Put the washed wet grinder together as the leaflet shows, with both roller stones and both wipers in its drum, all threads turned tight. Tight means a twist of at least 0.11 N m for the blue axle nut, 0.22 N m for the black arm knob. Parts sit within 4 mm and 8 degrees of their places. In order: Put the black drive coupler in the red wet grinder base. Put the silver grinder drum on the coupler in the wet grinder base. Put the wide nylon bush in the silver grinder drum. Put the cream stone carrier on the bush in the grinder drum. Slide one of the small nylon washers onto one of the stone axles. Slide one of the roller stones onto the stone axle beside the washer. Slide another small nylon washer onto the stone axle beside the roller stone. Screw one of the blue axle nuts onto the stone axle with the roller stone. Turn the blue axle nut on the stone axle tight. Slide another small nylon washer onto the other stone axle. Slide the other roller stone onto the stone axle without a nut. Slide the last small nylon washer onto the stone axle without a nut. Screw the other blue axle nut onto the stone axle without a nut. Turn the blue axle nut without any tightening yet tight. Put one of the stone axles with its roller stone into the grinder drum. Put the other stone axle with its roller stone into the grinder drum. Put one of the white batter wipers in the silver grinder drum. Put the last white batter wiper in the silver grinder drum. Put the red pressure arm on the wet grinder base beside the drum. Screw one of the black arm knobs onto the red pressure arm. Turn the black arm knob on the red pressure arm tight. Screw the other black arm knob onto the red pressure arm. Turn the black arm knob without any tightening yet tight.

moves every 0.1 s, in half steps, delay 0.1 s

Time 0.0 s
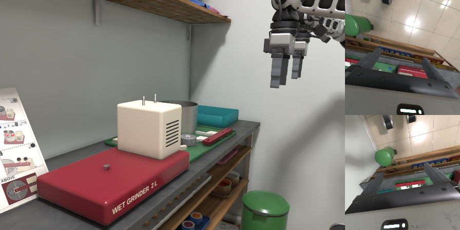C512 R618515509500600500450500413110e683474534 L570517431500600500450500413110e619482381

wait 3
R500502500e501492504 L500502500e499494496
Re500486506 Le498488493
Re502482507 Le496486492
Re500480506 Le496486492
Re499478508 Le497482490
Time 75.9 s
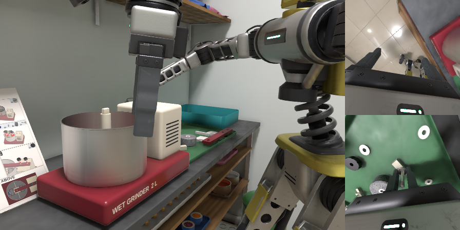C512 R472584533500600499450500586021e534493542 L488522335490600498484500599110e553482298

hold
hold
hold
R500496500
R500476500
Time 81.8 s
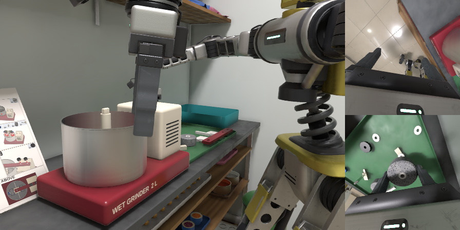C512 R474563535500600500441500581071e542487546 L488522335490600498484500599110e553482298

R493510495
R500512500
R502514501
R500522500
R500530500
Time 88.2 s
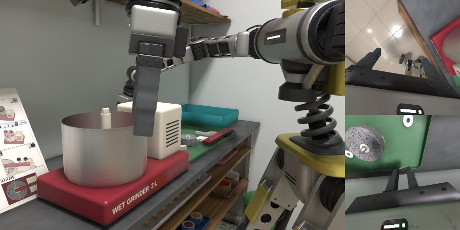C512 R450568522476597509464500407023e527489537 L488522335490600498484500599110e553482298

R504462440500480500500
R503476461500488500500
R503488480
hold
hold
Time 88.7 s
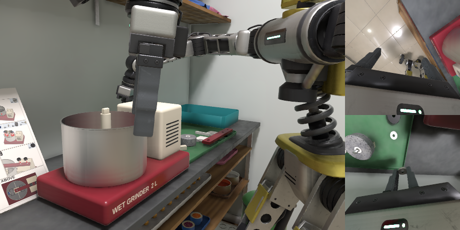C512 R451559508476597506479500402023e526485537 L488522335490600498484500599110e553483298

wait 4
R498502499
hold
R500500500
hold
B500500499
B500500489
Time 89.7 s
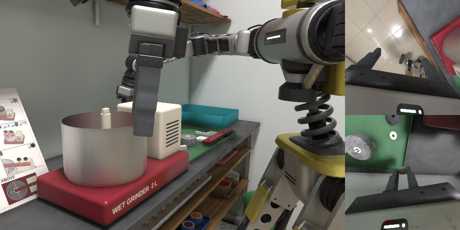C512 R451559508476597505479500402023e526486536 L488522335490600498484500599110e553482298

B500500472
R501500503 L499500502 B500500455
L499500504 B500500447
R501500503 B500500448
B500500459
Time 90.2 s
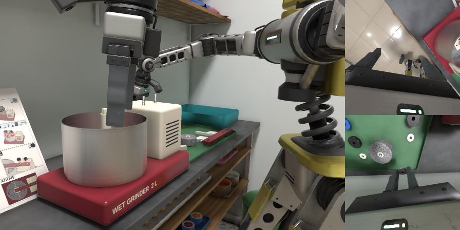C512 R462559524477597508468500405023e540485543 L478522348490600499496500600110e538483303

B500500478
R499500497 L501500498
R497500497 L501500496
hold
hold
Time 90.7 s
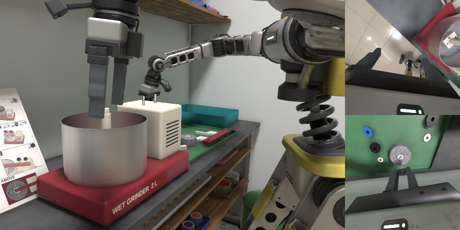C512 R470559533477597510460500408023e549486547 L473522356490600500504500600110e529483308

R500502500
R504516499
R509530499
R513534500
R511532499
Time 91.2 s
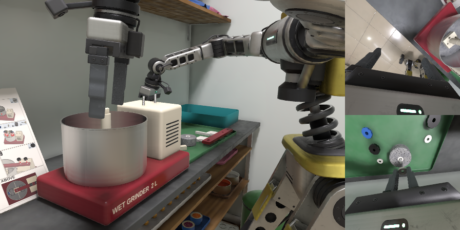C512 R471562533477597510460500408023e549487547 L473522356490600500504500600110e529483307

R506524500
R502518501
R500516500
R500518500
R500520500
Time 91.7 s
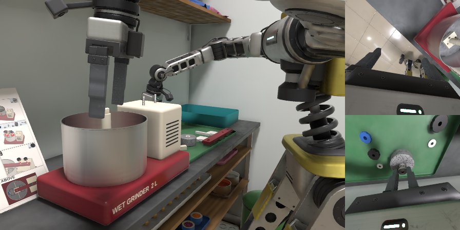C512 R472569533477597510460500408023e549489547 L473522356490600500504500600110e529483307

R500522500
R500514500
hold
hold
R500500500500500500514
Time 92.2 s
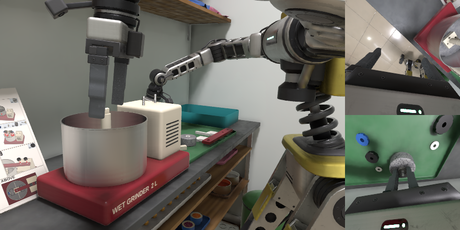C512 R472573533477597510460500408023e548491546 L473522356490600500504500600110e529483307

hold
hold
hold
R500496500
R502478501
R508460503498502499500
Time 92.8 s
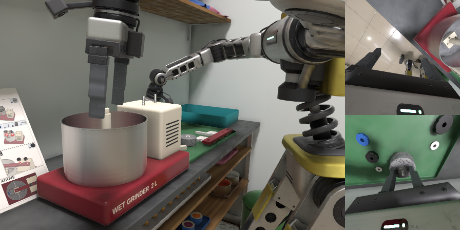C512 R472572533477597510460500408037e548491546 L473522356490600500504500600110e529483307

R525454513494510494500
R547464525491520489500
R561498532488528485500
R569536534489530483508
R570558535489530482500
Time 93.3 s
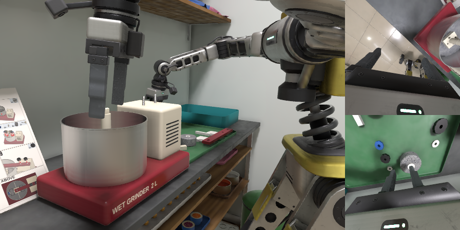C512 R481564538485599506448498414037e556488550 L473522356490600500504500600110e529483307

R565560531489530483500
R550546526492524487500
R535530516494514492500
R518516508498506495500
hold
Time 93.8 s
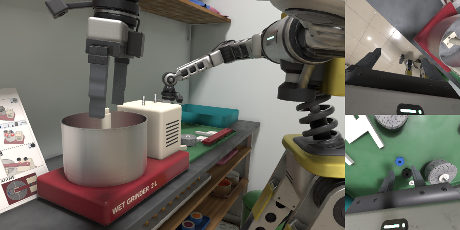C512 R496577546499600500430499429045e562491552 L473522356490600500504500600110e529483307

hold
hold
hold
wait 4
R505518491500502500500
R512538483e492504497
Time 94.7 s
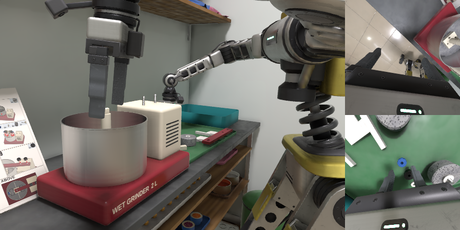C512 R497578546500600500429500429045e561492552 L473522356490600500504500600110e529483307

R511544487
R504538495
R503524499
hold
R500500500
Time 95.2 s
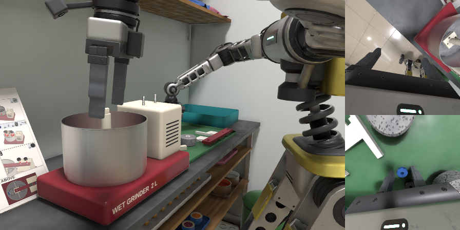C512 R499587543500600500429500430045e559494551 L473522356490600500504500600110e529482307

R500500500500500500460
R500500500500500500460
R500500500500500500460
hold
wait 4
R500476500
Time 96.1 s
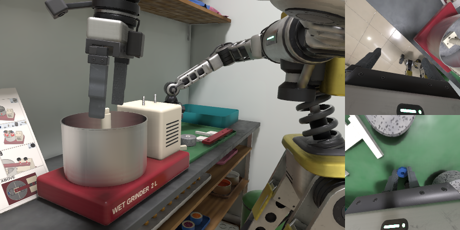C512 R499587543500600500429500430026e559494551 L473522356490600500504500600110e529482307

R492450497500498500500
R469426491500492500500
R444414485500488500500
R422418479500484500500
R409432477500482500500
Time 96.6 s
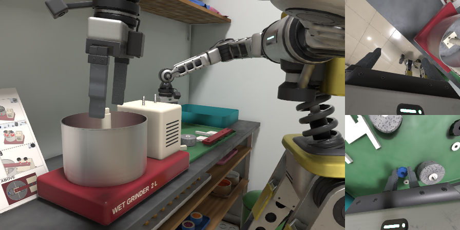C512 R490570541500600500434500425026e558490551 L473522356490600500504500600110e529482307

R407454476500482500500
R417476478500484500500
R442498484500490500500
R467512491
R486512497502498501500
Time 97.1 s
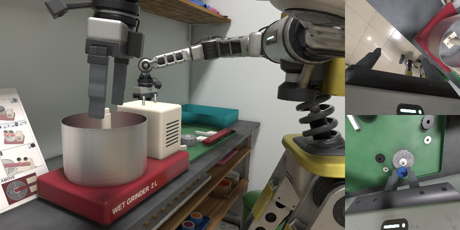C512 R470563535501600499444500417026e540489541 L473522356490600500504500600110e529482307

hold
hold
hold
hold
R506506496
R511510491e511494506
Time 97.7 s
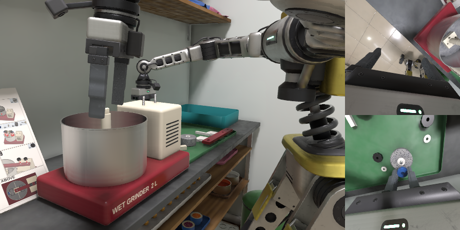C512 R469564535500600500445500417026e538490539 L473522356490600500504500600110e529482307

R515512493
R511510493
R508512494498500499500
R503512499
R500512500
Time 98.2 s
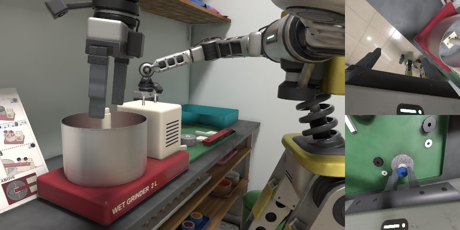C512 R472567533500600500445500417026e540490541 L473522356490600500504500600110e529482307

R500512500
R500514500
R500516500
R500510500
hold
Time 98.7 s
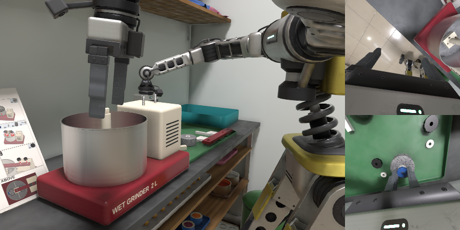C512 R472570533500600499445500417026e539491540 L473522356490600500504500600110e529482307

hold
R500508500500548500500
R500508500500596500500
R500508500500616500500
R500508500500618500500e500496500
R500508500500618500500e498494499
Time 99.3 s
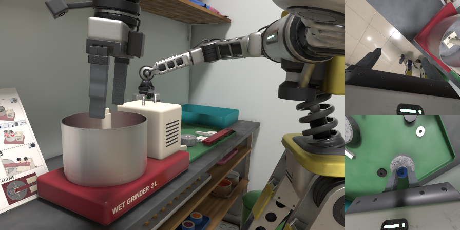C512 R472570533500600500409500459026e539491540 L473522356490600500504500600110e529482307

R500508500500618500500
R500508500499620502500
R502508501500620500500
R499508502500618500500
R502508501500618500500
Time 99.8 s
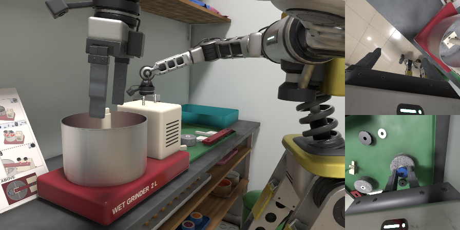C512 R472570533500600500422500563026e539490540 L473522356490600500504500600110e529483307

R502508501500618500500e498494499
R500508500500618500500
R500508500500618500500
R502508501500620500500
R502508501500620500500
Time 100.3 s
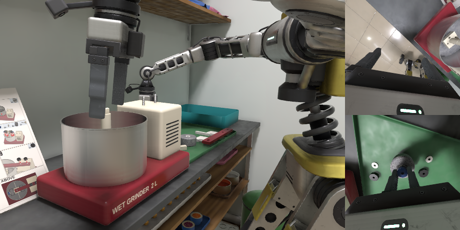C512 R472570533499600500520500598026e539489540 L473522356490600500504500600110e529483307

R500508500500618500500
R500508500498618499500e497492497
R500508500498618499500
R500508500500618500500
R500508500500618500500
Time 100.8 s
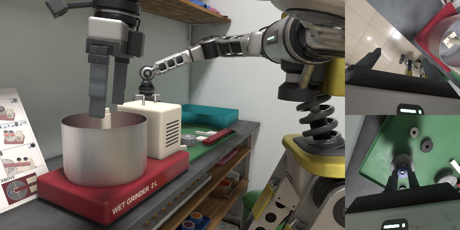C512 R472570533499600500596500526026e538488540 L473522356490600500504500600110e529483307

R500508500498620499500
R500508500498612499500
R500508500500570500500
R500508500500526500500
hold
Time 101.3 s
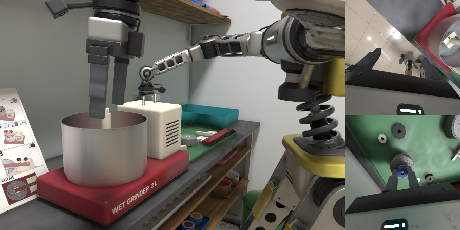C512 R472570533500600500577500437026e538487539 L473522356490600500504500600110e529483307

hold
R500504500
R500500500499500502512
hold
hold
